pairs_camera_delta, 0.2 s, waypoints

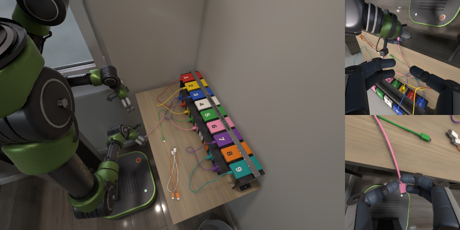R -168 152 1014, 60 43 67, 48 47 -74, 6, tips 0 -14 129, 12 5 130, -12 13 130. L -233 -29 947, 39 81 43, -28 -34 90, 25, tips 0 22 129, 12 -21 131, -12 -21 131. Base. Camera 910, 1 -58 -82

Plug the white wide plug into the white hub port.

R: position x=+0 y=-12 z=-16 rotation rx=+0.0 ry=+0.0 rz=+0.0 grip=-6 thumb thumb_x=+0 thumb_y=+4 thumb_z=-2 index index_x=+0 index_y=-3 index_z=-2 middle middle_x=+0 middle_y=-2 middle_z=-1 | L: position x=+0 y=+0 z=+0 grip=-1 thumb thumb_x=+0 thumb_y=+0 thumb_z=+0 index index_x=+0 index_y=+0 index_z=+0 middle middle_x=+0 middle_y=+0 middle_z=+0 | base forward=+0 left=+0 turn_left=+0.0
